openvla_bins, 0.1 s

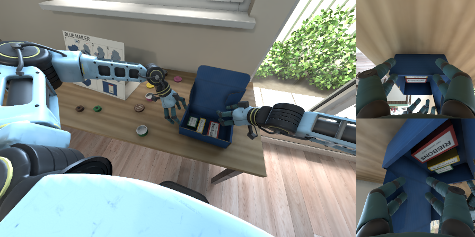R 206 -21 522, -33 -10 94, -88 39 -27, 39, tips 19 -27 131, 19 28 131, -19 28 131, -19 -26 131. L 4 -20 573, 42 64 65, 35 -77 53, 77, tips 19 47 131, 19 -47 131, -19 -46 131, -19 46 131. Base. Head 20 55. Camera 534, 0 -57 -82

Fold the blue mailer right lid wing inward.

134 134 124 127 121 118 42 128 132 126 128 121 126 128 122 126 128 134 126 128 128 128 128 128 128 177 128 128 128 128 128 128 128 128 128 128 128 128 128 128 128 128 128
